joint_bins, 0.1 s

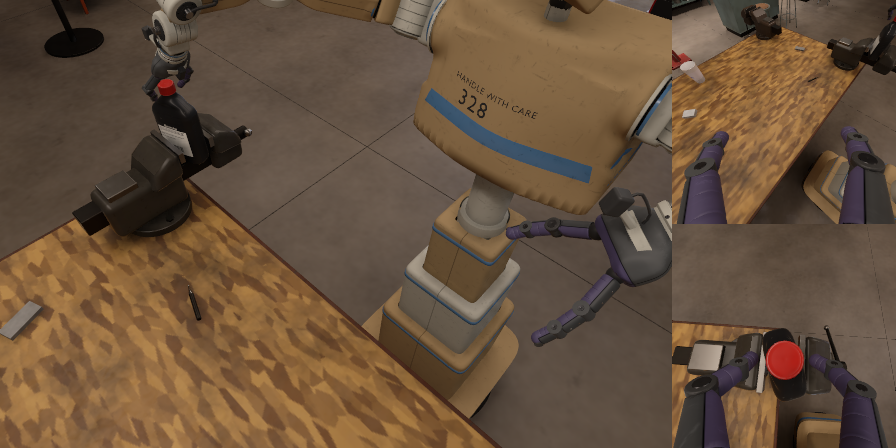R joints 114 49 -127 47 -83 -9 -98, 420 -694 334, 2 -53 -85, -100 -3 0, 59, tips 0 -38 146, 0 37 147. L joints 113 60 -73 115 -71 17 -160, 438 222 499, 48 -55 -68, -75 -67 1, 126, tips 0 75 146, 0 -74 147. Torso joints 672. Camera 817 264 962, -46 -45 -77, -70 72 0

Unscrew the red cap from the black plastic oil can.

121 117 124 106 127 137 123 65 128 139 126 128 112 124 128 128 128 128 128 128 128 255 128 128 128 128 128 128 128
